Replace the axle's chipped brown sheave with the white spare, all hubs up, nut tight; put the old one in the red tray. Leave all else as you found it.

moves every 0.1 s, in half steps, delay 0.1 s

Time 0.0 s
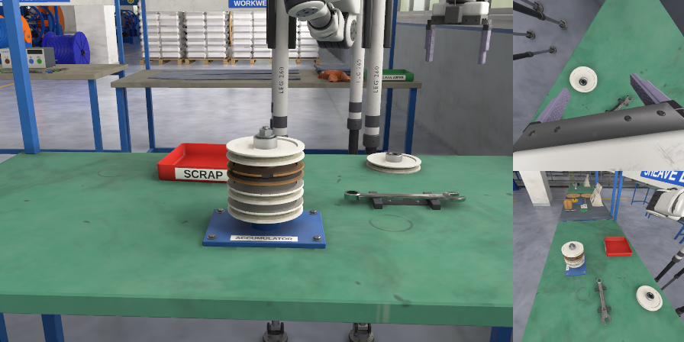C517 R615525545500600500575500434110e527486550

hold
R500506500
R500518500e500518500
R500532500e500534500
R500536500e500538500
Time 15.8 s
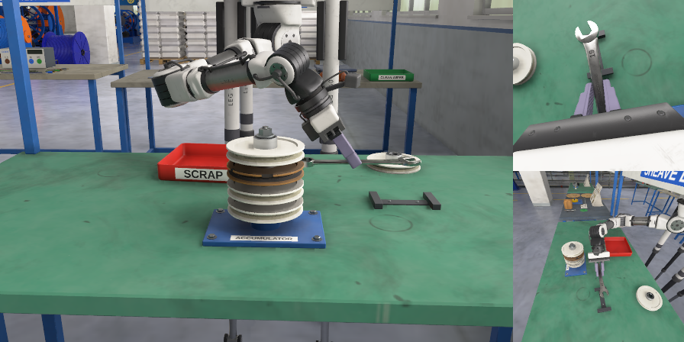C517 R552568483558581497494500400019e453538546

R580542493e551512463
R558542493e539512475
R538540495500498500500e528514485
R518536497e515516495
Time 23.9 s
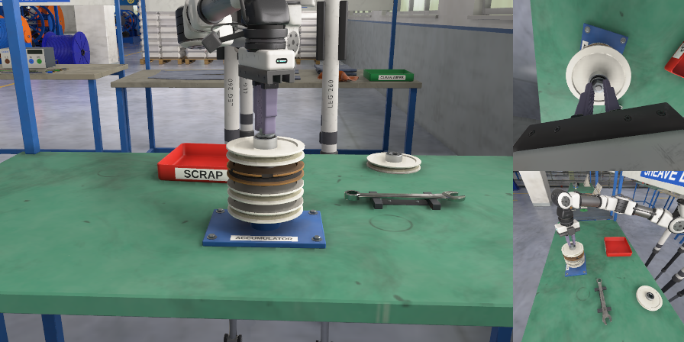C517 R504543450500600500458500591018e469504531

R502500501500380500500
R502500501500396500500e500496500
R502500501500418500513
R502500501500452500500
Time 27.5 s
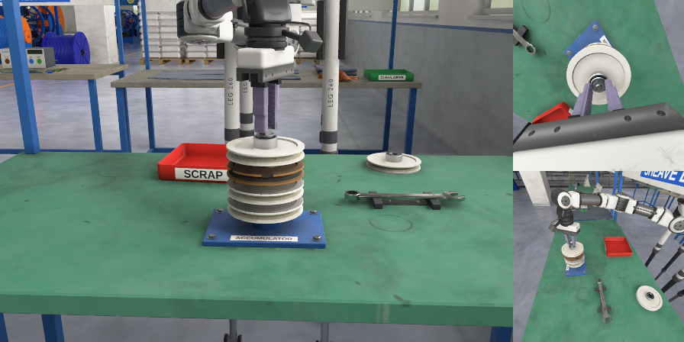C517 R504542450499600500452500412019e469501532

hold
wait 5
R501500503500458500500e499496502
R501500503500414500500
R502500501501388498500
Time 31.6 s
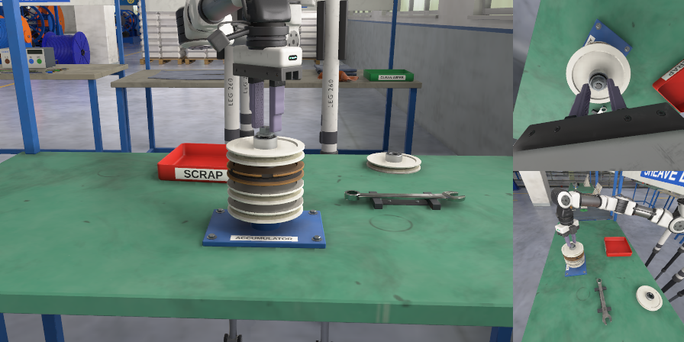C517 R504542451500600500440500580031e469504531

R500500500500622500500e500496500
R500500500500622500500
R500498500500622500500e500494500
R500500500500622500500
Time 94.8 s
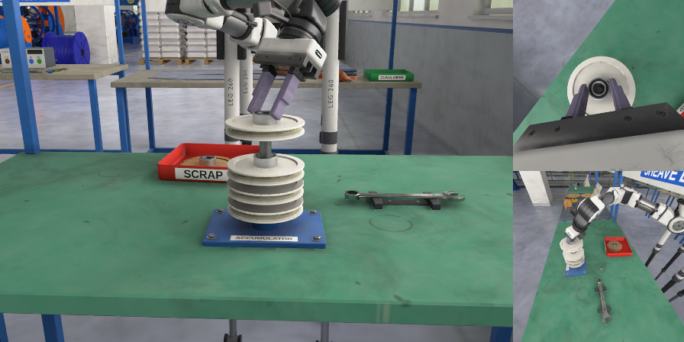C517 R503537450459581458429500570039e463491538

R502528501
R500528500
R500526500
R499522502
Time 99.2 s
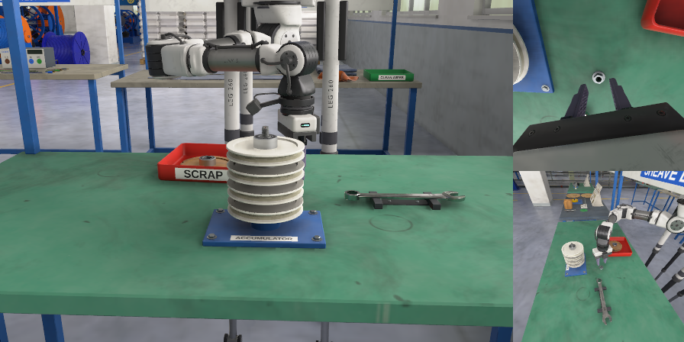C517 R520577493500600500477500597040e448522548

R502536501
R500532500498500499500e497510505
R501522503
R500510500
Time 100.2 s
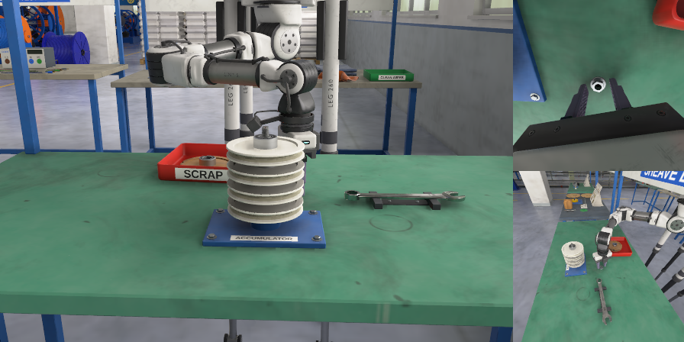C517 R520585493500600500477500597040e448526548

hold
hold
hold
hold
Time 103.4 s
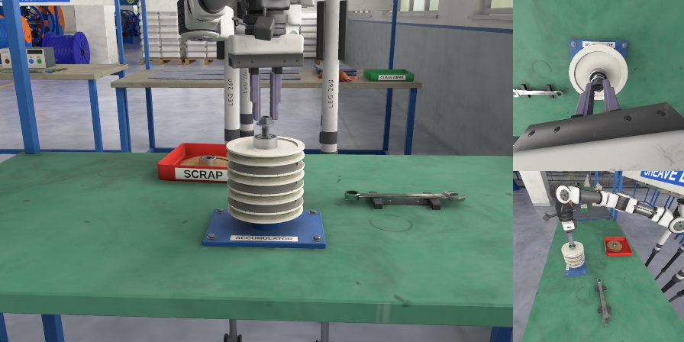C517 R504537450500600500402500480018e470499532

R500502500
R500504500
R500508500
R500510500
R500512500
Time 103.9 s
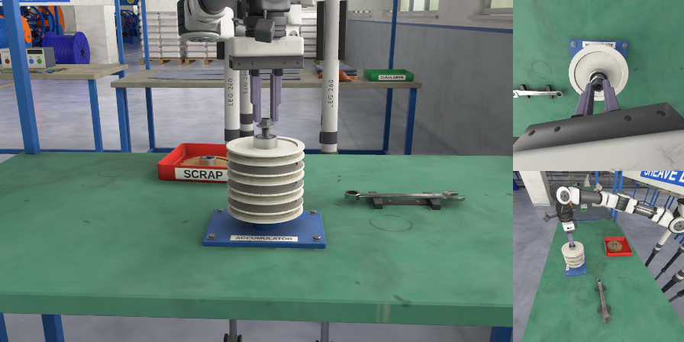C517 R504538450500600500402500480018e470500532

R500510500
R500508500
R502506501
hold
hold
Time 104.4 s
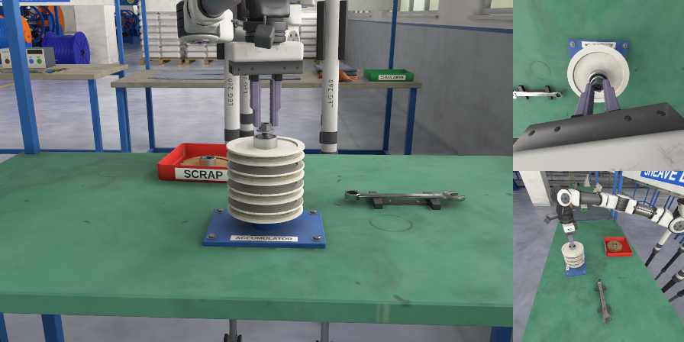C517 R504540450500600500402500481018e469501532

R500504500501548498500e500496500
R500502500501596498500
R500502500500618500500
R500502500500622500500e500494500
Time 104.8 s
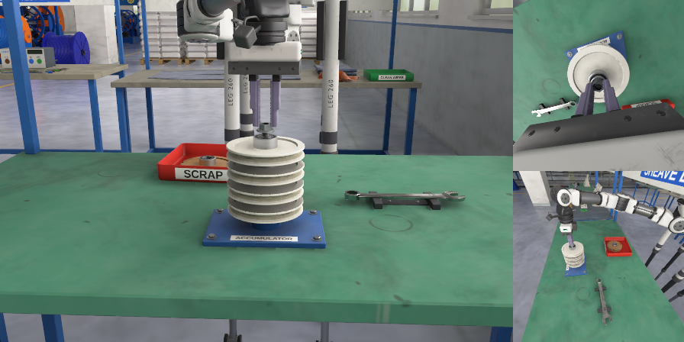C517 R504540450500600500403500524018e469501532

R500502500500622500500
R500502500500622500500e500494500
R501502498500622500500
R501502498500622500500e502492501
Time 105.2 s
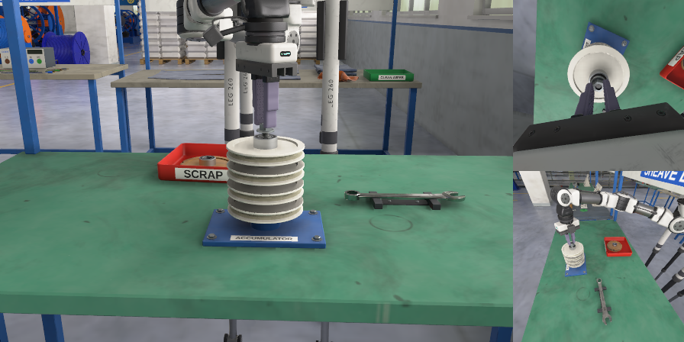C517 R504540450500600500458500591018e469500532

R501502498500622500500
R501502498500624500500e501490503
R501502498500624500500
R501502498500622500500
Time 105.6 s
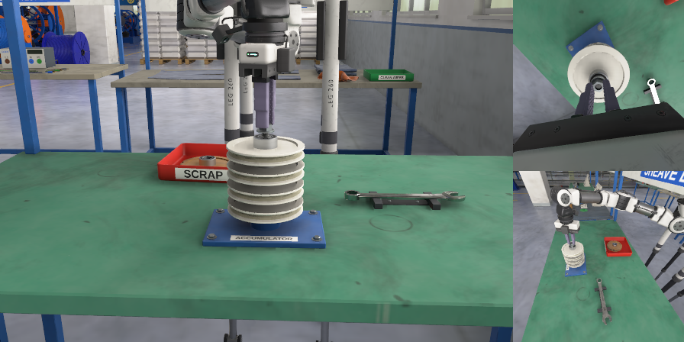C517 R504540450500600500545500589018e469498532

R501502498500622500500e501492503
R501502498500622500500
R501502498500622500500
R501502498500622500500e501492503
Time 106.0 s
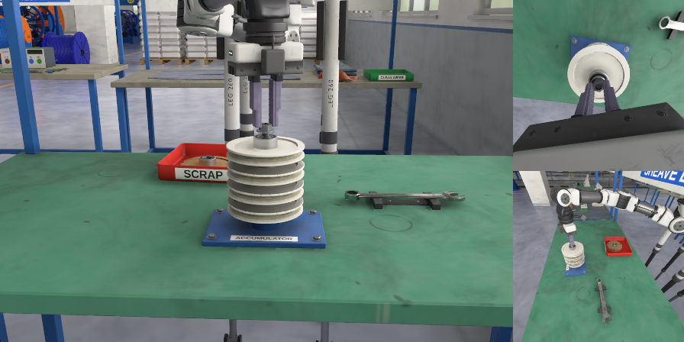C517 R504540450500600500598500521018e469497532

R501502498500622500500
R501502498499622502500e501490503
R501502498500622500500
R501502498500622500500e502486504
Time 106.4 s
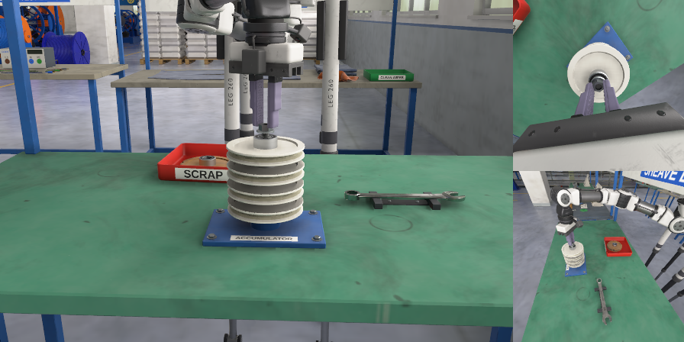C517 R504540450500600500578500437018e469495533

R501502498500622500500
R500502500500622500500
R500502500500622500500e501488503
R500502500500612500513
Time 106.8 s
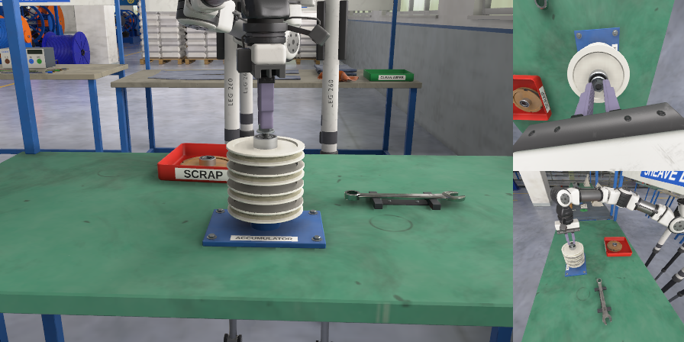C517 R504540450500600500500500400018e470494533

R500502500500572500500
hold
hold
hold
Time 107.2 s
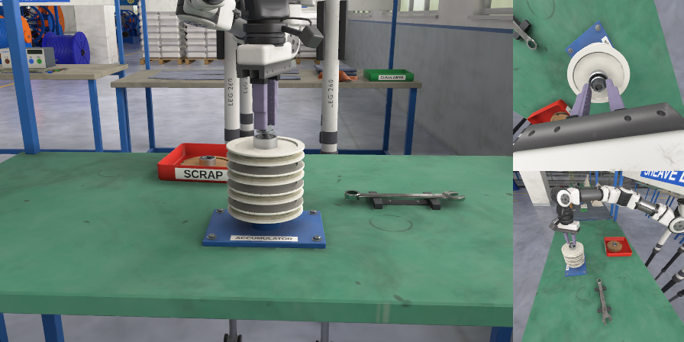C517 R504541450500600500458500409031e470492533

hold
R500498500500494500500
R500500500500458500500
R501500498499418502500e501504498
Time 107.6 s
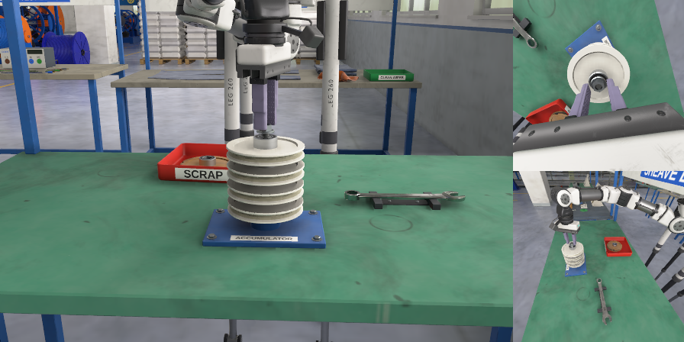C517 R504541450500600500463500407031e470492533

R500502500499392502500
R500500500500382500500e499508497
R500500500500378500500
R500500500500378500500e499508497
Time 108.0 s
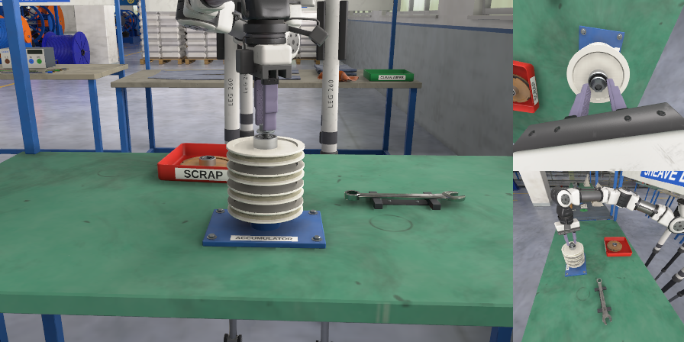C517 R504541450500600500540500408031e469494533

R500502500502378501500
R500500500502378501500e501508498
R500500500500378500500
R500500500500378500500e497506501
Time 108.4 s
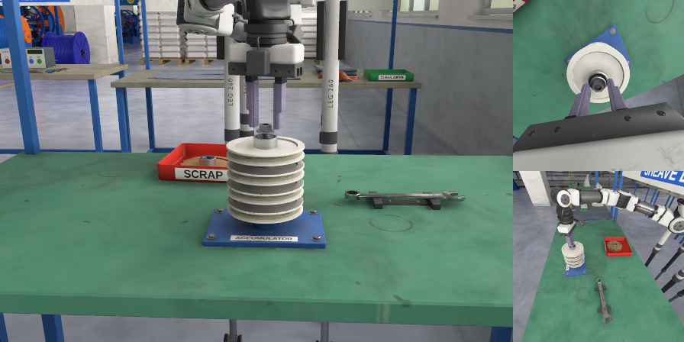C517 R504541450500600500596500474031e470496533

R500502500500378500500
R500500500500378500500e499508497
R500500500500378500500
R500500500500378500500e500504500
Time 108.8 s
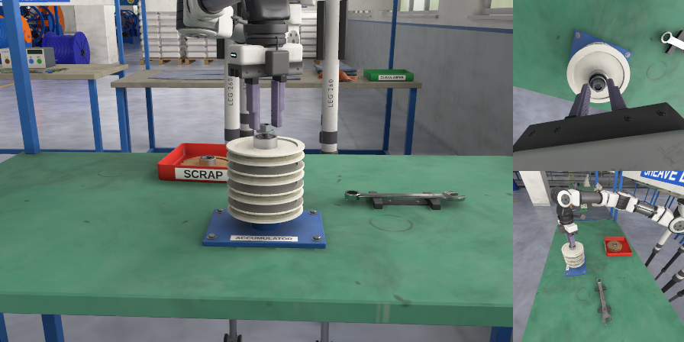C517 R504541450500600500587500549031e469498532

R500502500500378500500
R500500500500378500500e501504498
R500500500500378500500
R500500500500378500500e501502498
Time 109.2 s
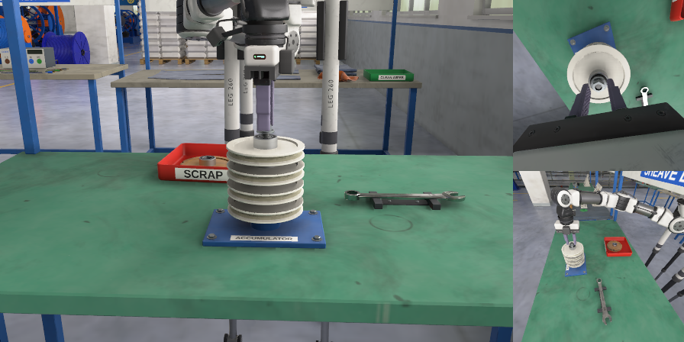C517 R504541450500600500505500600031e469499532

R500502500500378500500
R500500500500378500500e500504500
R500500500500378500500
R500500500500378500500e500504500
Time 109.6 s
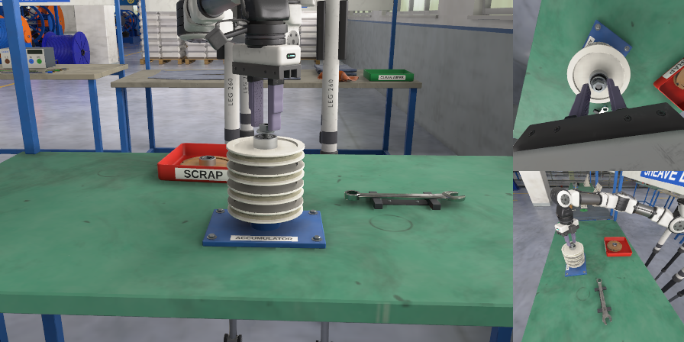C517 R504541450500600500426500567031e469500532

R500502500500384500500
R500500500498398499469e497502501
R500500500498436499500
hold
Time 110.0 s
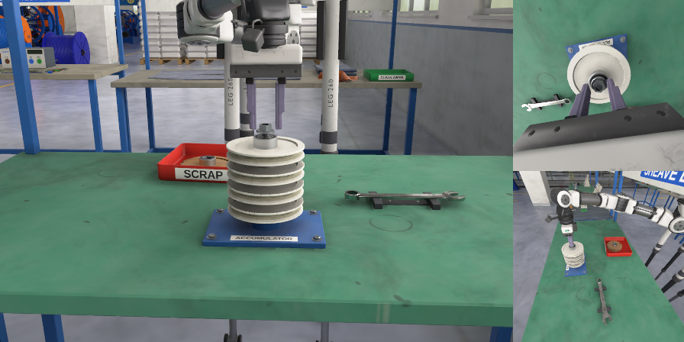C517 R504541450501600500400501495030e469501531

hold
hold
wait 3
R500500500500542500500
R500500500500586500500e501498498
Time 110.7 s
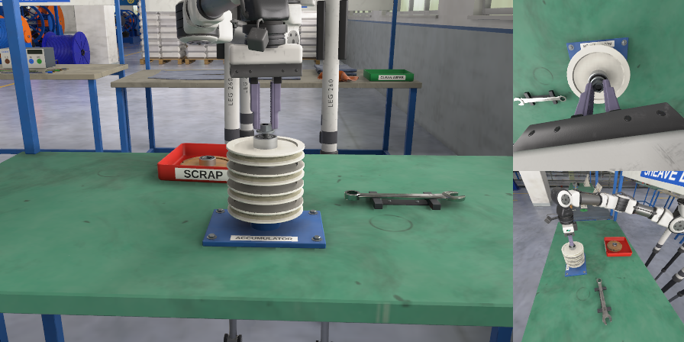C517 R504541450500600500400500491018e469501532

R500500500500610500500e500494500
R500500500500618500500
R501500498500622500500e502492501
R501500498500622500500
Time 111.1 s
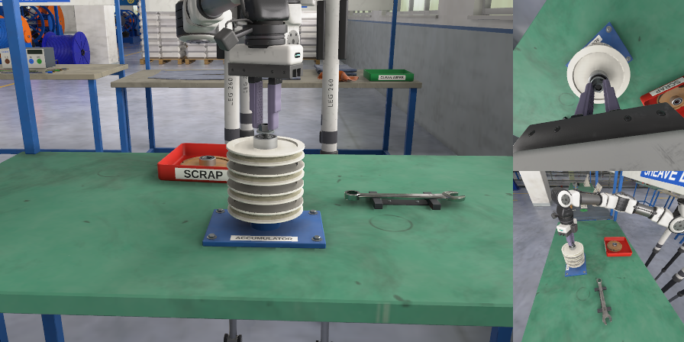C517 R504541450500600500419501559018e469501532

R501500498500622500500e502492501
R501500498500622500500
R501500498500622500500e502492501
R501500498500622500500
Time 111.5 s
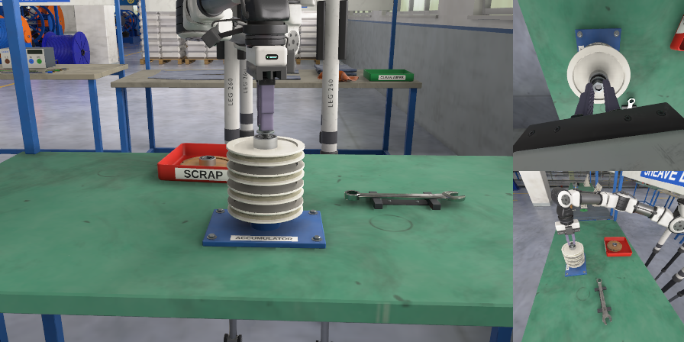C517 R504541450500600500496500600018e469500532

R501500498500622500500e502494501
R501500498500622500500e502488504
R501500498500622500500
R501500498500624500500
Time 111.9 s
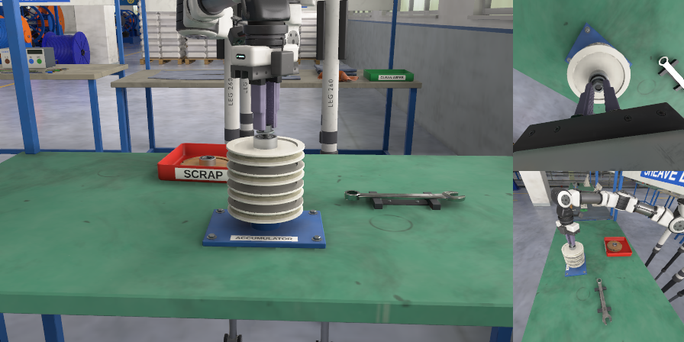C517 R504541450500600500575500566018e469498532

R501500498498624499500e499492502
R501500498498622499500
R501500498500622500500e502486504
R501500498500622500500
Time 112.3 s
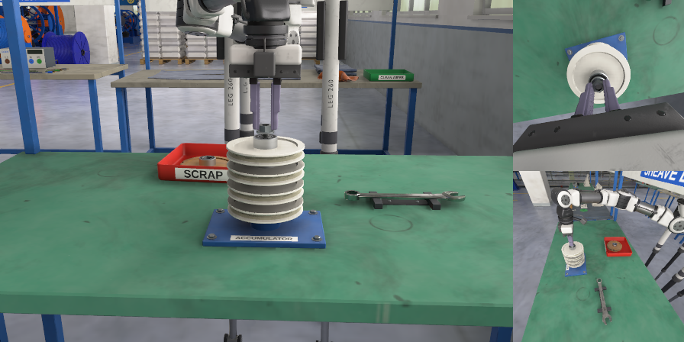C517 R504541450500600500598500483018e469497533

R501500498500622500500
R500500500500622500500e501490503
R500500500500622500500
R500500500500622500500e501488503
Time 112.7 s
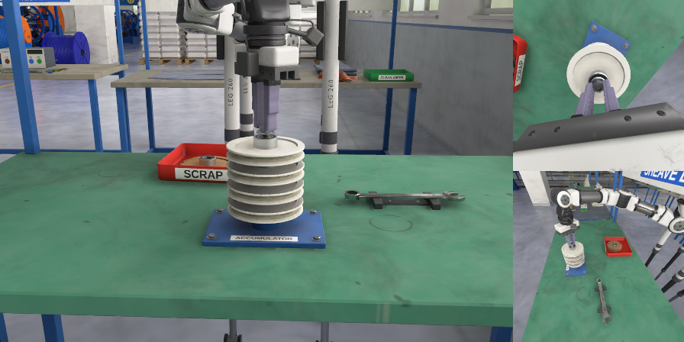C517 R504541450500600500548500412018e470495533

R500500500499616502500
R500500500500602500513e502488501
R500500500500562500500
R500500500500524500500
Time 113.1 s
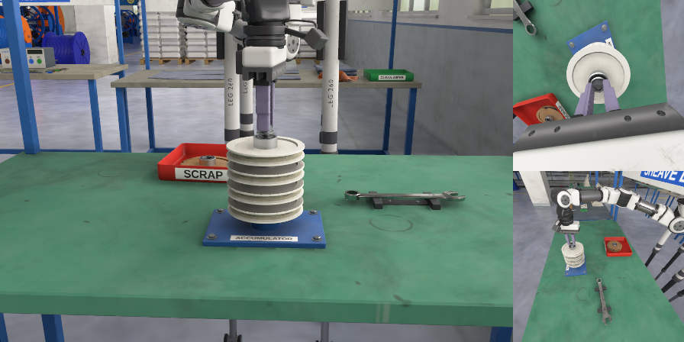C517 R504541450500600500468500405018e470493533

hold
hold
hold
R500500500500492500500
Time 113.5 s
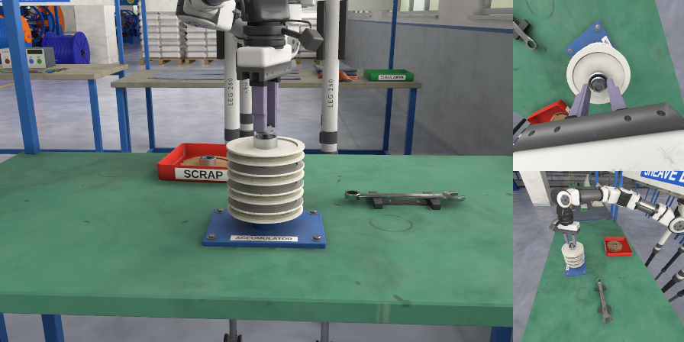C517 R504542450500600500458500409031e470492533

R500500500500456500500
R500500500500418500500
R500500500500394500500e498510499
R500502500500382500500
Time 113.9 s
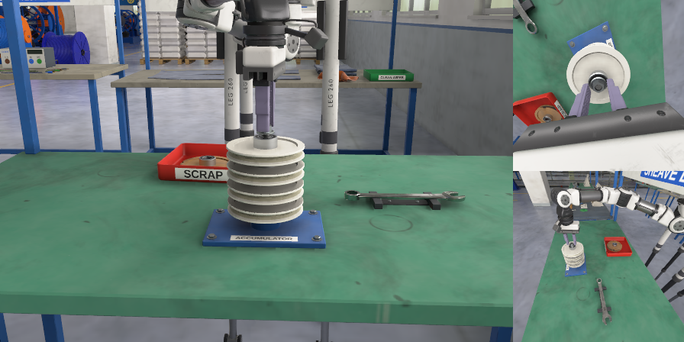C517 R504541450500600500487500401031e470494533

R500500500500378500500e500504500
R500500500500378500500
R500498500500378500500
R500500500500378500500e498508499
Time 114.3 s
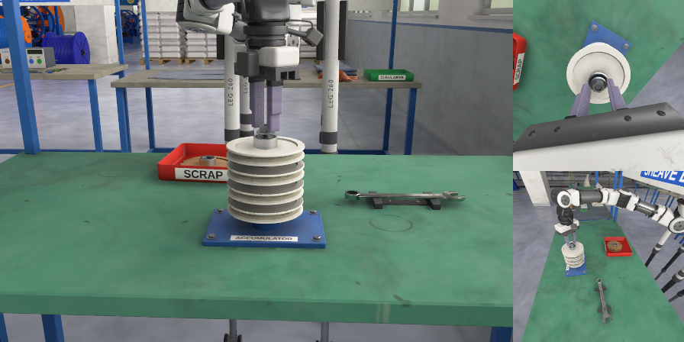C517 R504541450500600500568500427031e469495533

R500502500500378500500
R500500500500378500500e498508499
R500500500500378500500
R501500498500378500500e500504500
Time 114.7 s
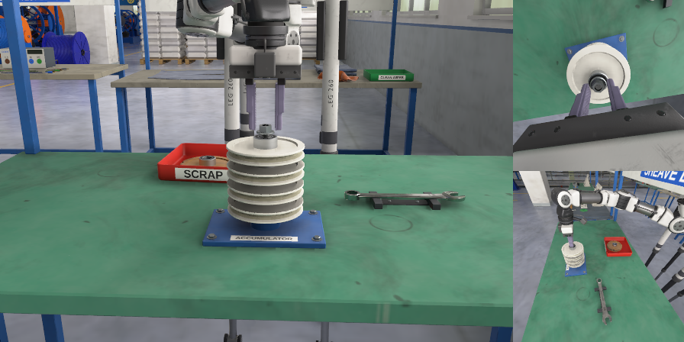C517 R504542450500600500600500507031e469497532

R500502500500378500500
R500500500500378500500e500504500
R500500500500378500500
R500500500500378500500e500504500
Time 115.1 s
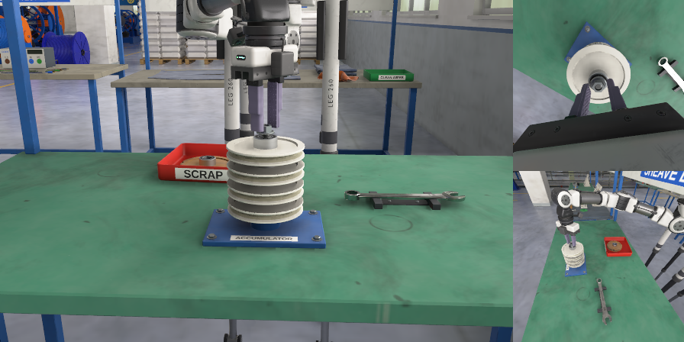C517 R504542450500600500557500582031e469499532

R500500500500378500500
R500500500500378500500e500504500
R500500500500378500500
R500500500500378500500e500504500
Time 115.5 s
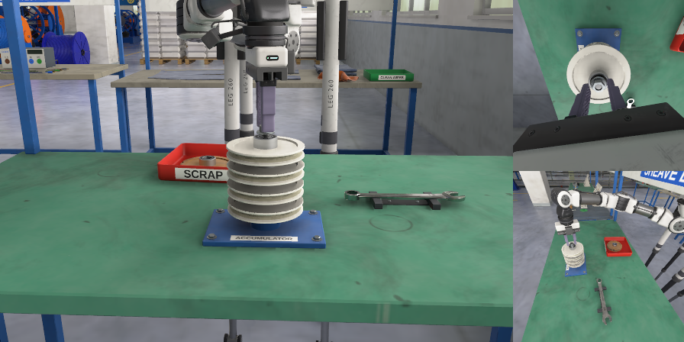C517 R504542450500600500472500596031e469500532

R500500500500378500500
R500500500500378500500e500502500
R500500500500384500500
R500500500498398499469
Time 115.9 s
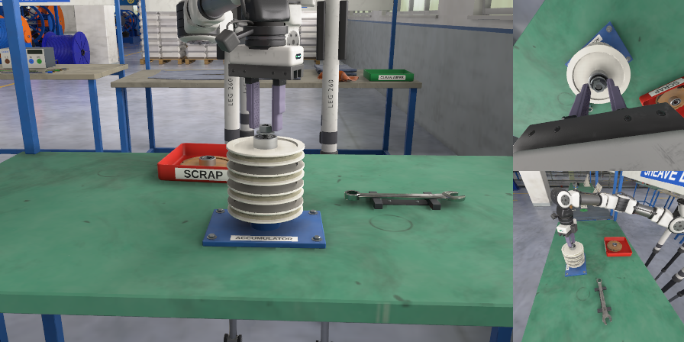C517 R504542450500600500408500538031e469501532

R500500500498436499500
R498500499500476500500
hold
hold
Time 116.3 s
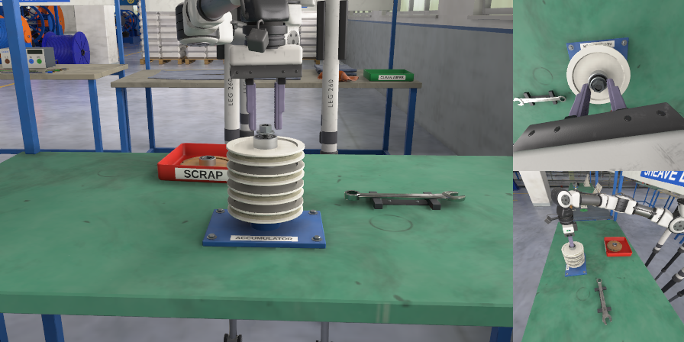C517 R504541450500600500400500490030e469502531

hold
hold
hold
R500500500500544500500e499494502
R500500500500586500500
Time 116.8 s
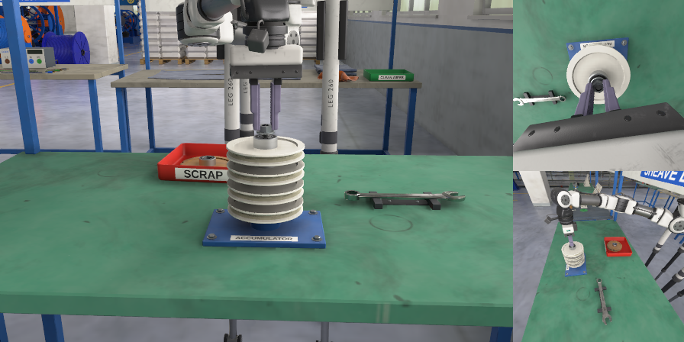C517 R504541450500600500400500493018e469502531

R500500500500610500500e499494502
R502500501500618500500
R502500501500622500500e499494502
R502500501500622500500
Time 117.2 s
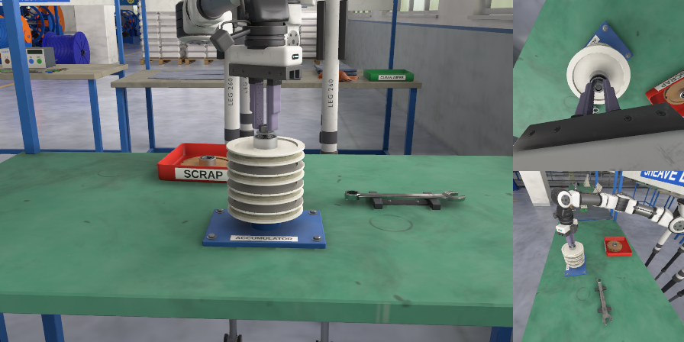C517 R504542450500600500427500568018e469501532

R502500501500622500500e502488501
R503500499500622500500
R503500499500622500500
R501500498500622500500e502492501
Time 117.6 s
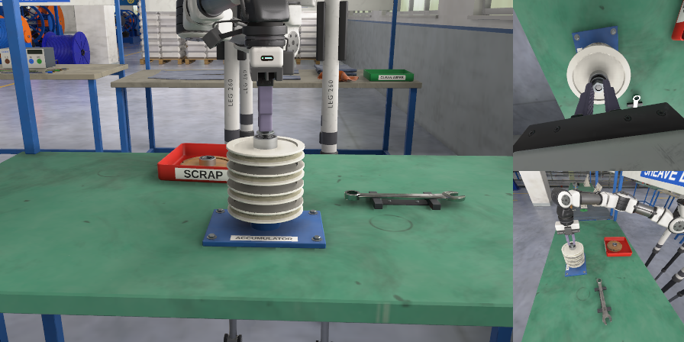C517 R504542450500600500507500600018e469500532

R501500498500622500500
R501500498500622500500e502490501
R501500498500622500500
R501500498500622500500e502492501
